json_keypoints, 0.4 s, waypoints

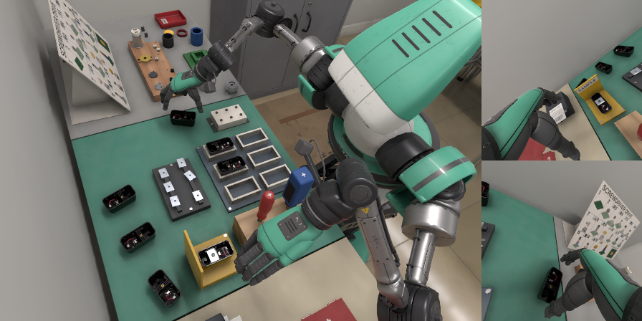R 534 -357 856, 1 -1 -100, 86 -51 1, 93, tips 15 -7 124, 24 101 125, 6 101 125, -10 40 66, -22 39 60. L 569 189 1003, 0 1 -100, -100 -1 0, 96, tips 15 12 123, 21 -106 124, 4 -106 125, -13 -107 122, -28 -104 102. Base. Camera 775 337 1584, -35 -49 -80, -89 45 11
{"right": {"points": [533.4, -356.3, 976.4, 485.5, -328.3, 855.8, 583.1, -385.7, 856.9], "thumb": [14.6, -7.3, 124.3], "index": [24.0, 100.8, 125.4], "middle": [6.4, 101.1, 125.5], "ring": [-9.8, 40.2, 65.8], "little": [-21.6, 38.7, 59.6]}, "left": {"points": [569.3, 187.5, 1122.9, 511.5, 188.3, 1002.8, 627.5, 188.9, 1003.0], "thumb": [15.1, 12.0, 123.1], "index": [21.1, -105.7, 124.2], "middle": [4.0, -106.2, 125.3], "ring": [-12.5, -106.9, 121.5], "little": [-28.1, -104.4, 102.2]}, "base": [0.0, 0.0, 0.000]}

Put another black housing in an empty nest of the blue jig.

{"right": {"points": [534.3, -361.7, 965.6, 486.8, -336.1, 844.5, 585.6, -390.8, 846.8], "thumb": [14.7, -7.2, 124.4], "index": [23.9, 101.3, 125.6], "middle": [6.4, 101.2, 125.5], "ring": [-9.8, 39.6, 65.2], "little": [-21.4, 38.7, 59.6]}, "left": {"points": [569.6, 187.9, 1122.6, 511.7, 188.7, 1002.5, 627.7, 189.4, 1002.7]}, "base": [-0.2, 0.0, 0.000]}
